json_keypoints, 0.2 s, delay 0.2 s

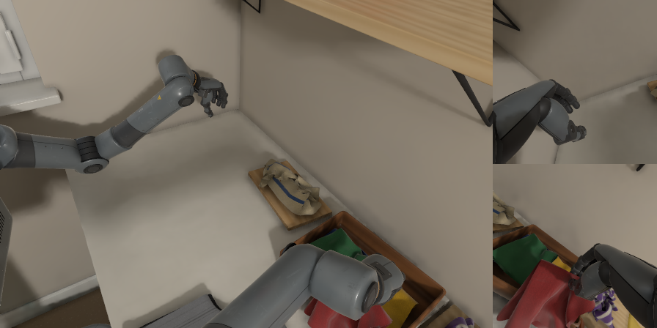R 764 -317 147, 16 4 -99, 96 22 16, 0, tips 18 43 121, 25 59 124, 6 59 124, -13 54 121. L 690 369 184, 18 10 -98, -83 -51 -21, 36, tips 17 -20 124, 26 -73 125, 6 -74 124, -15 -74 121. Camera 405 -538 740, 31 70 -64, 92 -38 3
{"right": {"points": [745.2, -321.8, 265.3, 754.3, -319.2, 145.2, 773.5, -314.7, 148.4], "thumb": [17.7, 42.6, 120.9], "index": [24.6, 58.6, 124.4], "middle": [5.6, 59.0, 124.5], "ring": [-13.2, 53.7, 120.9]}, "left": {"points": [668.4, 356.4, 301.3, 666.6, 354.5, 178.1, 713.6, 383.5, 189.9], "thumb": [16.7, -20.2, 123.6], "index": [25.9, -72.7, 124.8], "middle": [5.6, -73.6, 124.3], "ring": [-15.0, -73.7, 121.0]}}

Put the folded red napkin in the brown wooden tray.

{"right": {"points": [767.3, -316.1, 250.4, 784.1, -311.9, 131.2, 803.1, -307.5, 135.7], "thumb": [18.8, 54.4, 116.2], "index": [23.6, 47.7, 120.3], "middle": [5.6, 53.8, 122.2], "ring": [-13.2, 53.6, 121.0]}, "left": {"points": [668.4, 356.5, 301.4, 666.6, 354.5, 178.1, 713.6, 383.6, 189.9], "thumb": [16.8, -20.6, 123.6], "index": [26.0, -72.9, 124.8], "middle": [5.6, -72.8, 124.3], "ring": [-15.3, -74.4, 121.0]}}
